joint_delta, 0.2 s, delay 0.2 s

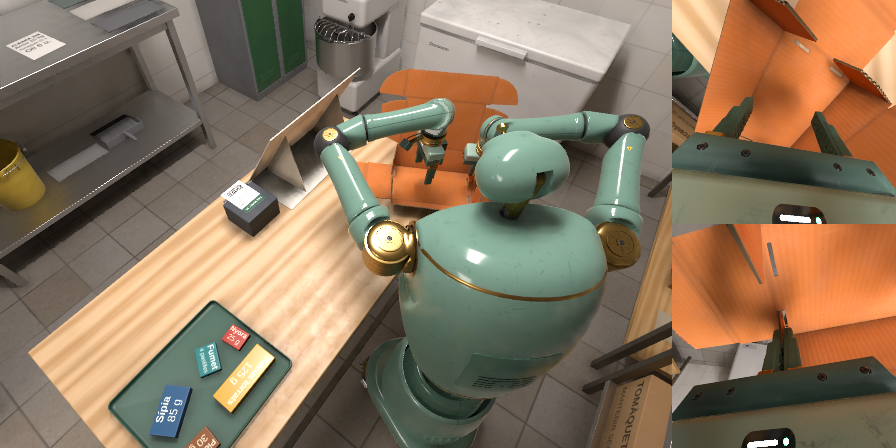R joints 128 27 -107 112 117 -91 118, 524 -91 52, 23 -2 -97, 13 99 1, 2. L joints 116 28 -84 109 140 -119 41, 488 85 100, 2 -1 -100, 99 16 2, 82. Torso joints 165. Base. Camera -305 355 911, 59 0 -81, 0 -100 0

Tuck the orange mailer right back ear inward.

R500499499500500499500501 L497635549589590422346497 T499 B500500500
